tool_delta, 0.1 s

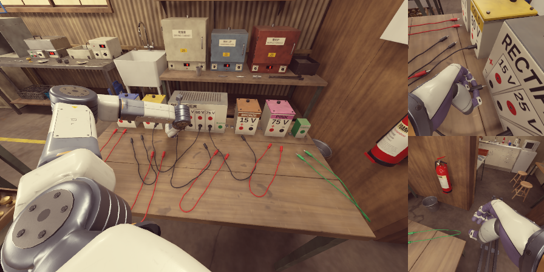R 522 246 107, 4 86 50, 100 0 -9, 22, tips 15 29 124, 21 65 126, 4 65 125, -12 66 122, -28 68 109. L -131 510 630, 30 79 54, 95 -30 -9, 1, tips 16 -35 106, 18 -57 109, 7 -45 63, -10 -43 55, -22 -42 51. Base. Head 39 41. Camera 548, 0 66 75, 100 0 0

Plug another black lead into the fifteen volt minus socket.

R500500500500500500499t500500500i500500500m500500500r500500500l500500500 L510500507500500500499t502493497i502509495m500500500r500500500l501501501
